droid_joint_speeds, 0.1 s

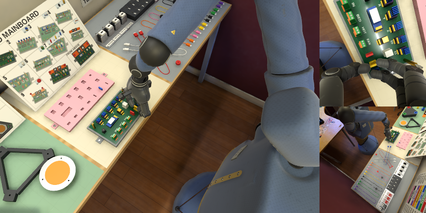R joints 143 20 -127 129 -47 24 -143, 578 -31 769, 8 4 -100, 92 -40 6, 5, tips 0 -17 157, 15 17 161, -15 5 158. Torso joints 321. Base. Camera 233 352 1618, 27 -44 -85, -83 -56 3

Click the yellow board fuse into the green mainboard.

[0.01, 0.00, 0.01, 0.00, -0.01, 0.01, 0.01, 1.00, 0.000, 0.000, 0.000, 0.000, 0.000, 0.000, 0.000, 0.000, 0.000, 0.000, 0.000, 0.000, 0.00]
